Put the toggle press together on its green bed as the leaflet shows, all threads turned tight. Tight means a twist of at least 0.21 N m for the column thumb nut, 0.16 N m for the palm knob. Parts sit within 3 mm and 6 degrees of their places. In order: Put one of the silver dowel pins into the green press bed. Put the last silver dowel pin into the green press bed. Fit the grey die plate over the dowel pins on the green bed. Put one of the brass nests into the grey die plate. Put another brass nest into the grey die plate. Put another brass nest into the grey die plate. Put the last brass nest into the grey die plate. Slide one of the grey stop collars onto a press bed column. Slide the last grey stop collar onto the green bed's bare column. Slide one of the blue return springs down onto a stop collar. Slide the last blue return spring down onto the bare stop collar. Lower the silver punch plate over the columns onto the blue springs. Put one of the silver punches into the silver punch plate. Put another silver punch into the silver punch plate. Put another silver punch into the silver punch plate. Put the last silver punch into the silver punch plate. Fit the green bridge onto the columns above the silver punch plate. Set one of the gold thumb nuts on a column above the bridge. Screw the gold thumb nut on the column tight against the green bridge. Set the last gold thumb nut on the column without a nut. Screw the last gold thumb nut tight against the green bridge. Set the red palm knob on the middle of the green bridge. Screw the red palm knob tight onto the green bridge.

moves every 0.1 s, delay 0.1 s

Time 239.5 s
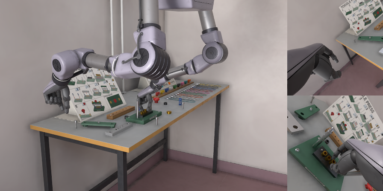C513 R502606648506598517406499535003t515534624i521559625m505545563r488543555l472540551e578525585 L422573532510599510571500429015t515475624i522433626m505456574r489460566l473462559e504520470

R500501500
hold
hold
Rt502505499i500494498
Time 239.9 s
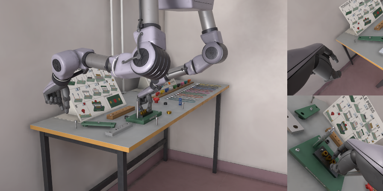C513 R502606648506598517406499535003t515534624i521559625m505545563r488543555l472540551e577525585 L422573532510599510571500429015t515475624i522433626m505456574r489460566l473462559e504520470

R500499500t501502500i500498500
Rt500499500i500501500
R500498500
R500496500t500499500i500501500
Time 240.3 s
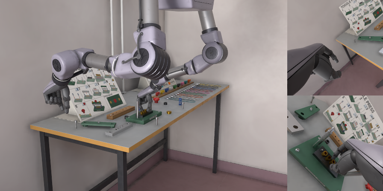C513 R502606648506598517406499535005t515533624i522560626m505545563r488543555l472540551e578525585 L422573532510599510571500429015t515475624i522433626m505456574r489460566l473462559e504520470

R500494500t500499500i500501500
R500491500t500497500i500503500
R499489500499499500500t500493500i501507500m500499504r500498504l500499503
R494490501497495500500t500491500i501509500m500498507r500499505l501498505
